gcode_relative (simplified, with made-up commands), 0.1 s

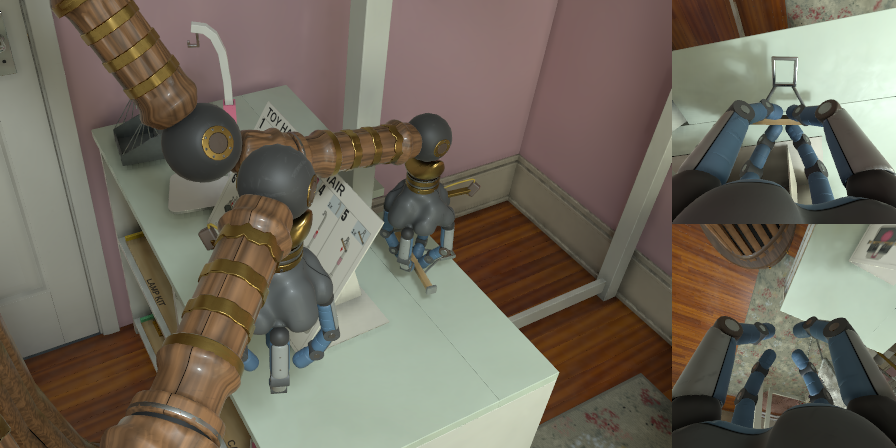R 451 -57 292, -1 0 -100, 99 16 -1, 43, tips 0 -31 178, 31 0 179, 0 31 179, -31 0 179. L 676 391 67, 3 1 -100, 92 -39 2, 17, tips 0 18 178, 18 2 177, -1 -18 177, -18 -1 178. Base. Camera 512 -660 1038, 1 76 -65, 100 3 5

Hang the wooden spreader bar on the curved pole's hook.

T2 G91 G1 X0.4 Y7.2 Z18.2 A1.4 B-3.1 C-3.7 S1.5
